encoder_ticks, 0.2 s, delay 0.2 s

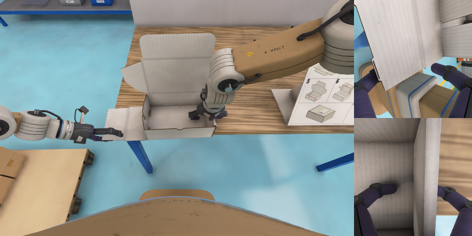R joints 98 3 -124 92 -57 -10 -92, 430 -114 4, 26 -3 -96, 1 -100 4, 49, tips 0 -33 130, 0 33 132. L joints 78 65 -118 108 -16 12 -146, 345 228 4, 18 -70 -69, -11 -71 69, 58, tips 0 38 137, 0 -37 137. Torso joints 482. Base. Head 0 57. Camera 91 3 537, 54 0 -84, 0 -100 0
3158,2077,634,3091,1397,1932,999,49,0,-33,130,0,33,132,2931,2791,700,3281,1869,2184,391,58,0,38,137,0,-37,137,482,0,0,2048,2049,2701

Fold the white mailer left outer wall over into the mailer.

3151,2069,627,3082,1394,1931,998,53,0,-37,134,0,33,132,2979,2820,730,3338,1829,2194,430,58,0,38,138,0,-37,137,482,0,0,2048,2049,2701
